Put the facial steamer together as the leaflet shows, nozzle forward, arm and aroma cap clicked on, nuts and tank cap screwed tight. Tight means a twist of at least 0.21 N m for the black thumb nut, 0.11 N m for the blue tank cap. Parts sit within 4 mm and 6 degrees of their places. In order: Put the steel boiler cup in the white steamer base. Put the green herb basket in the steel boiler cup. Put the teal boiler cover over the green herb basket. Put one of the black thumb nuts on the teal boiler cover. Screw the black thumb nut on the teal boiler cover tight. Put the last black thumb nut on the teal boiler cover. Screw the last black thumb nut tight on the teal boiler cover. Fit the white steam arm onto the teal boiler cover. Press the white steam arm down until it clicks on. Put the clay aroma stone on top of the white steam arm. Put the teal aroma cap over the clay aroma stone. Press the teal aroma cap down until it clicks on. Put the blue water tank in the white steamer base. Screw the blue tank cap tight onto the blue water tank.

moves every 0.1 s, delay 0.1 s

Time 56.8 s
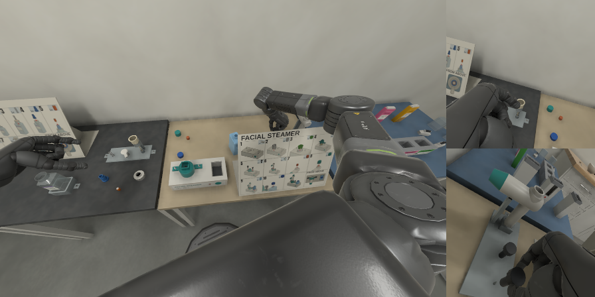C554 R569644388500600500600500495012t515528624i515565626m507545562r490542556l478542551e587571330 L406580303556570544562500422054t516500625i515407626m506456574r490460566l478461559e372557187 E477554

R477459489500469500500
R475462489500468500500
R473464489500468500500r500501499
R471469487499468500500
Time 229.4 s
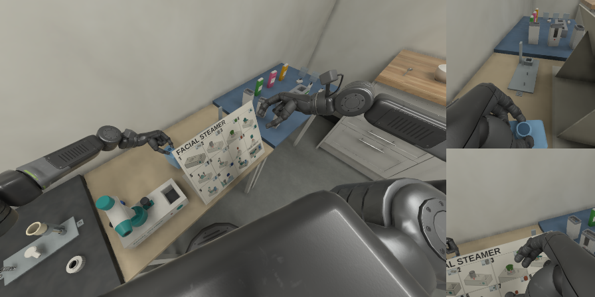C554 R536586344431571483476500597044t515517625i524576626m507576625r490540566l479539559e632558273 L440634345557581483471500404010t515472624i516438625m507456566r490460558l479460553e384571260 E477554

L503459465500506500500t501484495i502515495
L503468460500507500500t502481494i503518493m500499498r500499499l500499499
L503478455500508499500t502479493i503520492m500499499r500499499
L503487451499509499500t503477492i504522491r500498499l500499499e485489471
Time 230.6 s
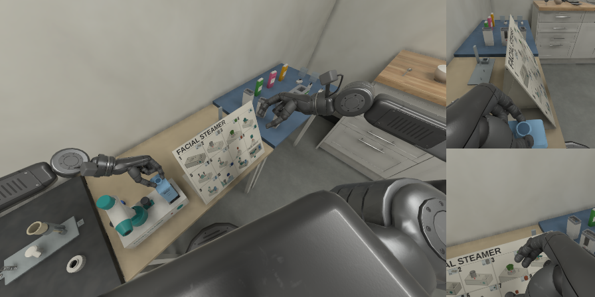C554 R536586344431571483476500597044t515517625i524576626m507576625r490540566l479539559e632558274 L445621302551580469448500415010t515471624i515438625m507455562r490457556l478458551e370561233 E477554

hold
L499500500
hold
L500501500
L500501501
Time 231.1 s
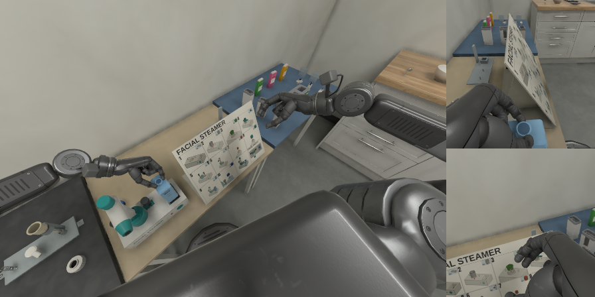C554 R536586344431571483476500597044t515517625i524576626m507576625r490540566l479539559e632558274 L445621302550581469447500415010t515471624i515438625m507455562r490457556l478458551e370561233 E477554

L501502501500500499500
L501503501500501499500
L500508500
L499513500e501504502
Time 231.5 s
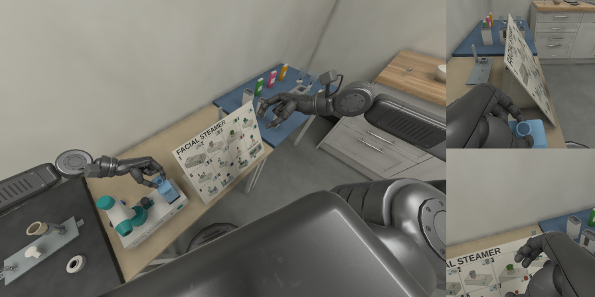C554 R536586344431571483476500597044t515517625i524576626m507576625r490540566l479539559e632558274 L446623302551580468446500416010t515471624i515438625m507455562r490457556l478458551e370562234 E477554

L499515500e501504502
L499516500e502506503
L499516500
L499516500
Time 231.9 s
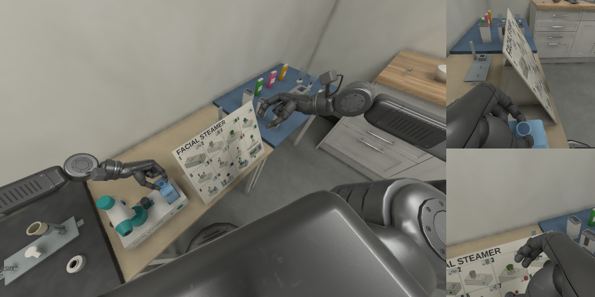C554 R536586344431571483476500597044t515517625i524576626m507576625r490540566l479539559e632558274 L445628302551580468446500416010t515471624i515438625m507455562r490457556l478458551e371564235 E477554

L500514500
L500512500
L499507500
hold
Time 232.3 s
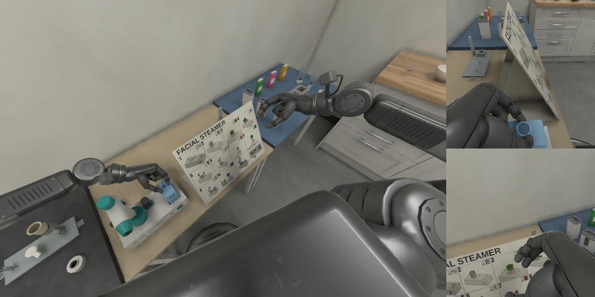C554 R536586344431571483476500597044t515517625i524576626m507576625r490540566l479539559e632558274 L446635302551580468446500416010t515471624i515438625m507455562r490457556l478458551e372568236 E477554

hold
L499493500
L499486500
L500481500
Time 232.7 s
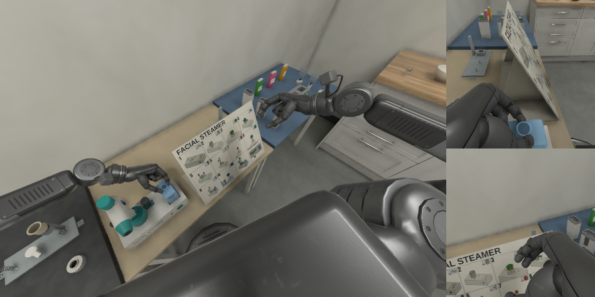C554 R536586344431571483476500597044t515517625i524576626m507576625r490540566l479539559e632558274 L445634302551580468446500416010t516471624i515438625m507455562r490457556l478458551e372568236 E477554

L500482499
L499482500
L499482500e497488498
L499482500
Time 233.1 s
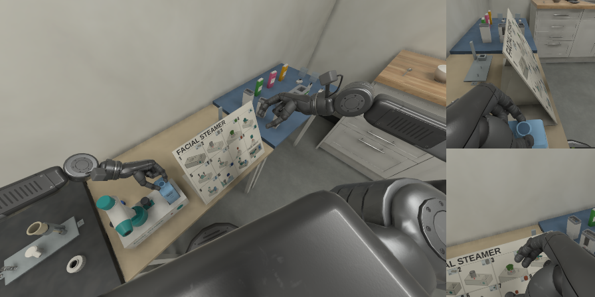C554 R536586344431571483476500597044t515517625i524576626m507576625r490540566l479539559e632558274 L445627302550580468446500416010t516471624i515438625m507455562r490457556l478458551e371565235 E477554

L500484500
L500490500
L499496500
hold
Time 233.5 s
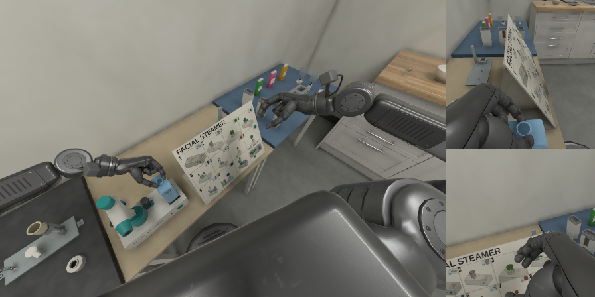C554 R536586344431571483476500597044t515517625i524576626m507576625r490540566l479539559e632558274 L446621302550580468446500416010t516471624i515438625m507455562r490457556l478458551e370561234 E477554

Lt501476491
hold
hold
hold
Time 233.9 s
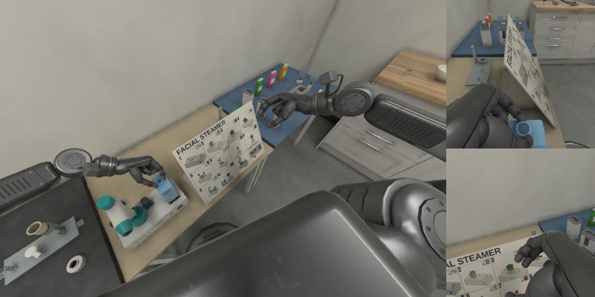C554 R536586344431571483476500597044t515517625i524576626m507576625r490540566l479539559e632558274 L445621302551580468446500416010t514471624i515438625m507455562r490457556l478458551e370561234 E477554

hold
L500500501
hold
hold
L499499500
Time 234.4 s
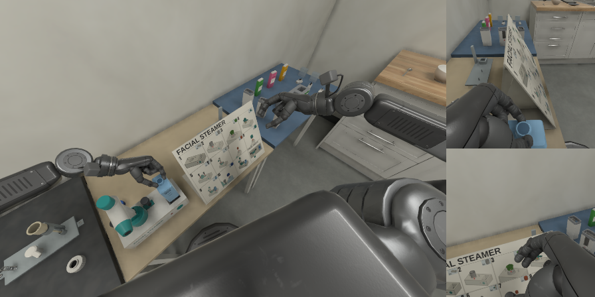C554 R536586344431571483476500597044t515517625i524576626m507576625r490540566l479539559e632558274 L446622303551580468446500416010t514471624i516438625m507455562r490457556l478458551e370561234 E477554

hold
L499500499500499500500
L499501499499499501500
L500502499498498501500
L500502500498498501500
L500503500t504476491
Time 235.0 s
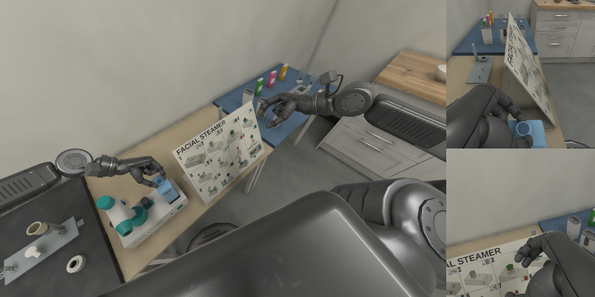C554 R536586344431571483476500597044t515517625i524576626m507576625r490540566l479539559e632558274 L446622302550580468448498415010t514471624i516438625m507455562r490457556l478458551e370561235 E477554

L500504500
L500505500500500501500
L499506500
L499506500
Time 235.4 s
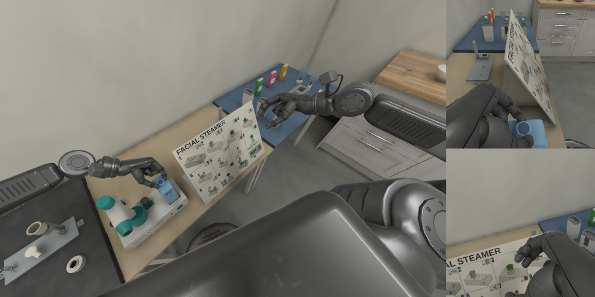C554 R536586344431571483476500597044t515517625i524576626m507576625r490540566l479539559e632558274 L446624302550580468448497414010t515471624i516438625m507455562r490457556l478458551e370561235 E477554

L499506499
L499505500
L499505500
L499505500
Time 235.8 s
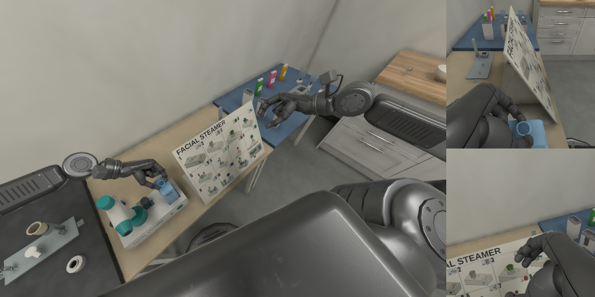C554 R536586344431571483476500597044t515517625i524576626m507576625r490540566l479539559e632558274 L446627302550581468448497414010t515471624i516437625m507455562r490457556l478458551e371562235 E477554

L499505500
L499505500
L499505500
L499506499
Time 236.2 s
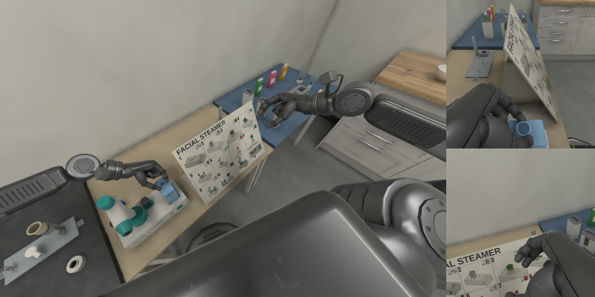C554 R536586344431571483476500597044t515517625i524576626m507576625r490540566l479539559e632558274 L446629303550581468448497414010t515471624i516437625m507455562r490457556l478458551e371564236 E477554

L500506499
L499506500
L499505500
L499505500
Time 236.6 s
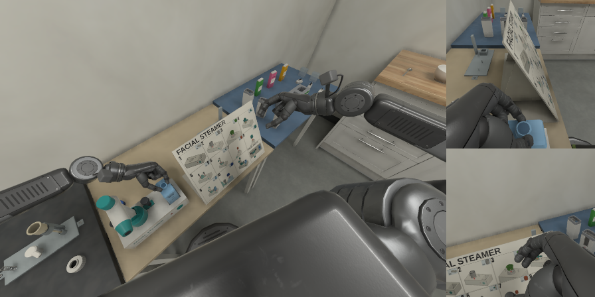C554 R536586344431571483476500597044t515517625i524576626m507576625r490540566l479539559e632558274 L446632302550581468448497414010t515471624i516437625m507455562r490457556l478458551e371565236 E477554

L500505500
L499506500
L499505500
L499505500
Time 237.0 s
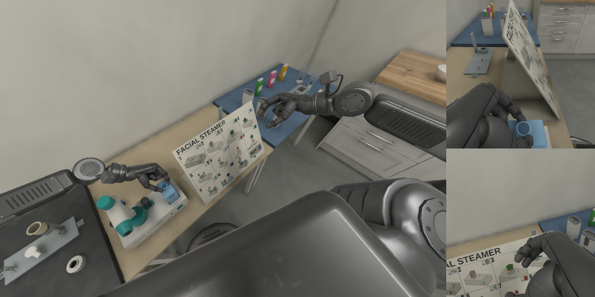C554 R536586344431571483476500597044t515517625i524576626m507576625r490540566l479539559e632558274 L446634303550581468448497414010t515471624i516437625m507455562r490457556l478458551e372567236 E477554

L500504500e500499501
Le500498502
L499499499
hold
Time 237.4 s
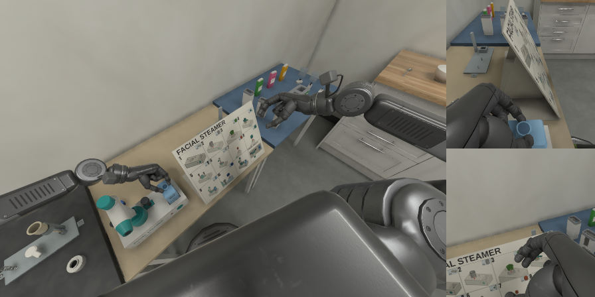C554 R536586344431571483476500597044t515517625i524576626m507576625r490540566l479539559e631558274 L446635303550581468448498414010t516471624i516438625m507455562r490457556l478458551e372567237 E477554

hold
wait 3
L499500500t502488497i502512496
L499500500500501499500t501500500i500501500
Lt500501500i500499500
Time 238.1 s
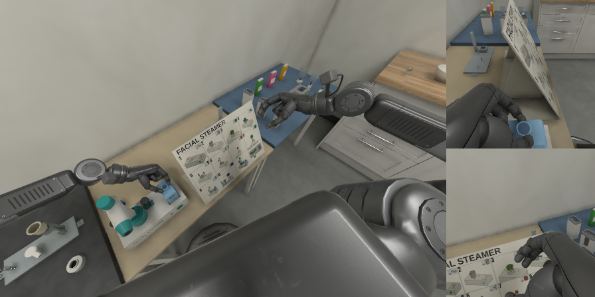C554 R536586344431571483476500597044t515517625i524576626m507576625r490540566l479539559e632558274 L446635302550581468448497414010t515471624i516437625m507455562r490457556l478458551e372566237 E477554

L499499500500499500500t500501500i500498500
L498497501t500501500i500498500
L497493502t500502500i500497500
L494486504t500508500i500492500m500501504r500502504l500501503
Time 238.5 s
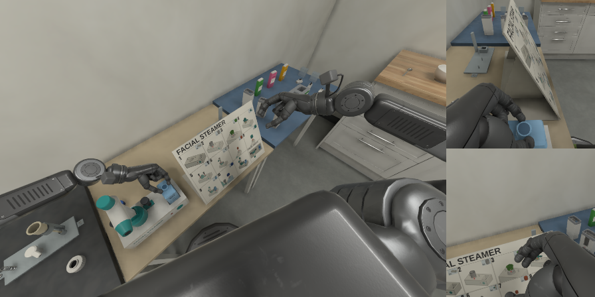C554 R536586344431571483476500597044t515517625i524576626m507576625r490540566l479539559e632558274 L445634303550580468449498414015t515474624i516434626m507455562r490457556l478458551e372566236 E477554

L492479505t500512500i500487500m500501506
L491473505t500512500i500487500m500500506r500502507l501502506
L493471504m500500506l501501503
L496475502i499496500m500500505l500500503
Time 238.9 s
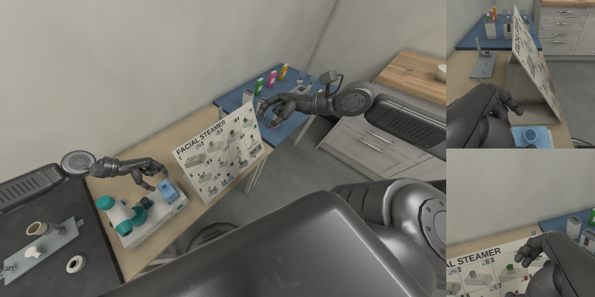C554 R536586344431571483476500597044t515517625i524576626m507576625r490540566l479539559e632558274 L442626305550581468449498414033t515486624i516421626m507456569r490459562l478460556e371563235 E477554

L498481501m500501504r500500502l500500502
L499490500r500500502
hold
Lr500500501l500500501
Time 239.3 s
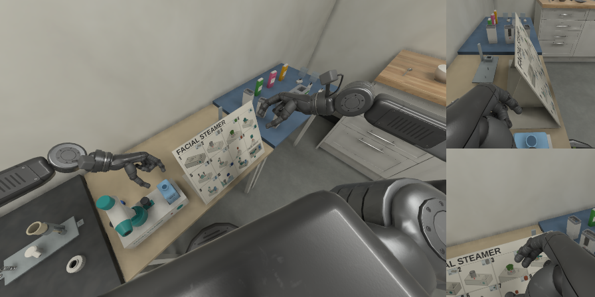C554 R536586344431571483476500597044t515517625i524576626m507576625r490540566l479539559e632558274 L442619305550580468449498414036t515488624i515419626m507457574r490459565l478460558e370560234 E477554

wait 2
Lt500501500i500498500m499500501
Lt500506501i502492501m499499512
Lt500514501i505484501m498486535
Lt500519499i506481499m499456547l501501501
Lt500517498i507486498m501442536
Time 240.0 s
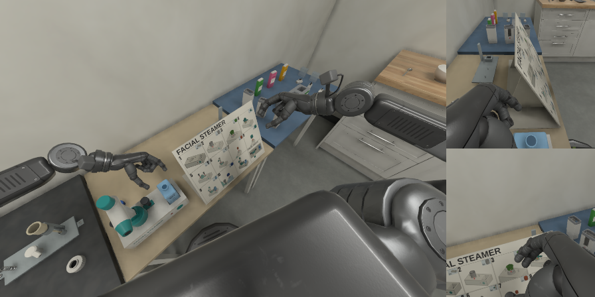C554 R536586344431571483476500597044t515517625i524576626m507576625r490540566l479539559e632558274 L442619305550580468449498414056t515499625i518405627m505451601r490459565l478460559e370560234 E477554

Li504493498m502457514
Lm502476501
hold
hold
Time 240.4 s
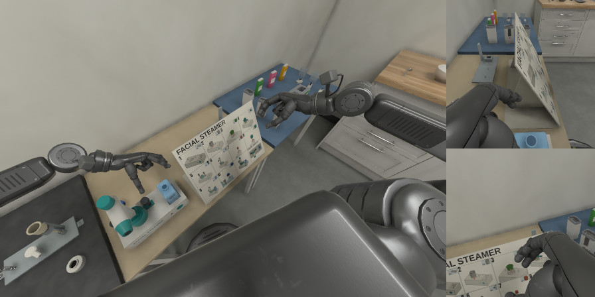C554 R536586344431571483476500597044t515517625i524576626m507576625r490540566l479539559e632558274 L442619305550580468449498414096t515512623i523396625m506398626r490460566l479461560e370560234 E477554

L489487497499492502500t500495501i501505500m500507499
L477474493499484504500t500489502i501511501m500512500
L468463489500477506500t500486501i500510500m500512500
L464459486500474507500t500488500m500512500
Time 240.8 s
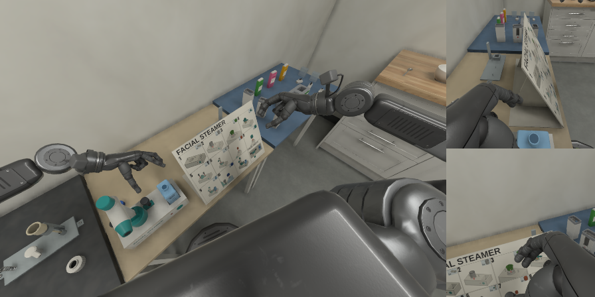C554 R536586344431571483476500597044t515517625i524576626m507576625r490540566l479539559e632558273 L436613303551582474462495408085t515504625i524406627m507403625r490460566l479461560e368553223 E477554

L463456486499472507500t500490500i500506499m500512500
L464457487499472506500t500495500i500510500m500506500
L464456489499472507500t500495500i500504500m500505500
L464456489499472507500i500504500m500503500
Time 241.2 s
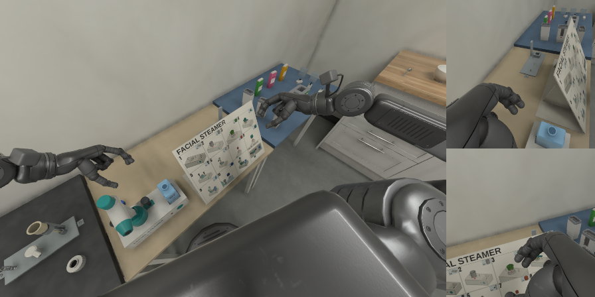C554 R536586344431571483476500597044t515517625i524576626m507576625r490540566l479539559e632558274 L423598299550586492496493400064t515493625i524414626m507415625r490460566l479461560e368548207 E477554

L464456489499472507500t500497500
L464458488499472507500i500501500
L464459489498472507500t500490499i500505499m500506499r500500499l500499498
L465462490498471506500t500498500i500501500m500502500r500500501l500499500
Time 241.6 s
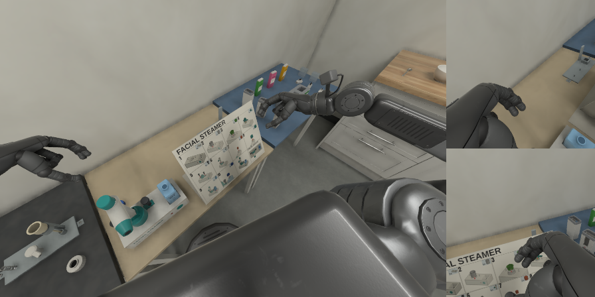C554 R536586344431571483476500597044t515517625i524576626m507576625r490540566l479539559e632558274 L408580295540591510536494407057t515490625i524417626m507418625r490460566l479461560e370546194 E477554

L468471492497471506500t500501500m500499500
L472484493496470506500l500501501
L477502496495470505500e498490512
L483519499495470504500
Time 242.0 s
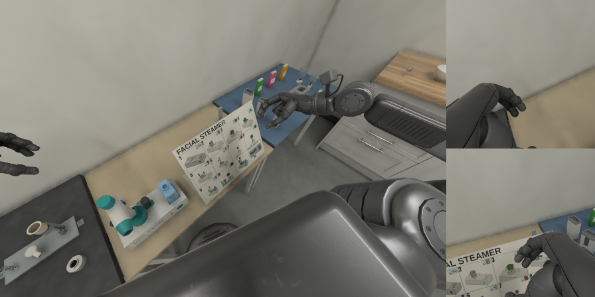C554 R536586344431571483476500597044t515517625i524576626m507576625r490540566l479539559e632558274 L394568290524595522575497434054t515488625i524418626m507419625r490460566l479461560e370544194 E477554

L489537501494471503500
L494550503493473502500
L497556505493475500500
L499557505494477500500
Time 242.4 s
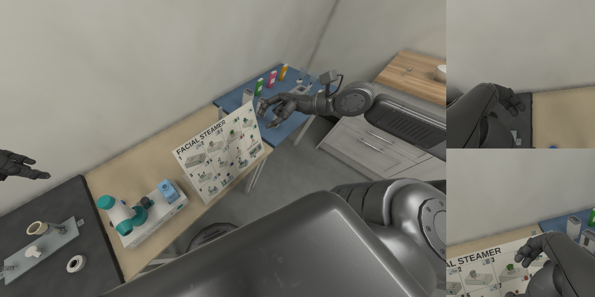C554 R536586344431571483476500597044t515517625i524576626m507576625r490540566l479539559e632558274 L389584290512597521595496468055t515488625i524418626m507418625r490460566l479461560e368542205 E477554

L499557505494477500500e499504544
L499556504494477500500e500507544
L499557504494476500500e503511547
L500556504494477500500
